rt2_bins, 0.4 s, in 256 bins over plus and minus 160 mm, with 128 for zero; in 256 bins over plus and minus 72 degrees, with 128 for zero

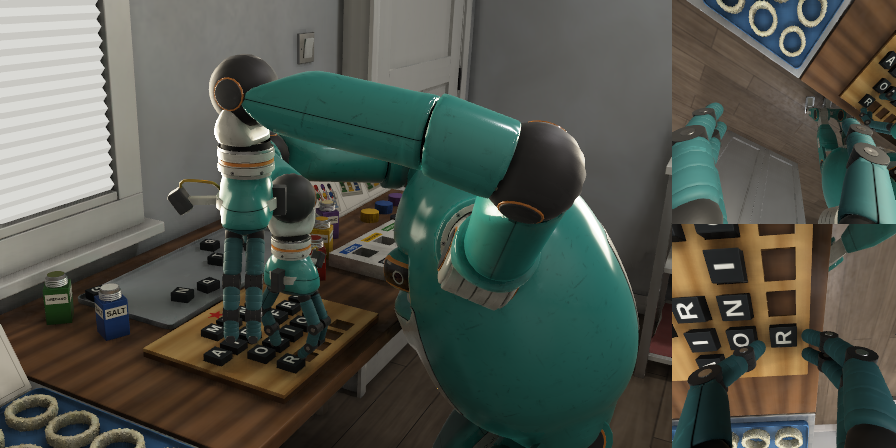R 335 138 62, 0 1 -100, -86 51 1, 40, tips 0 -29 145, 12 27 147, -12 28 147. L 372 403 258, 0 0 -100, 0 -100 0, 126, tips 0 75 145, 12 -74 147, -12 -74 147. Base. Camera 293 1153 606, -2 -95 -32, -100 2 2

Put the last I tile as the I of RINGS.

0 128 128 131 128 128 128 173 128 128 128 128 128 128 128 128 128 128 128 128 128 128 128 0 128 128 128 128 128 128 128 128 128 128 128 128
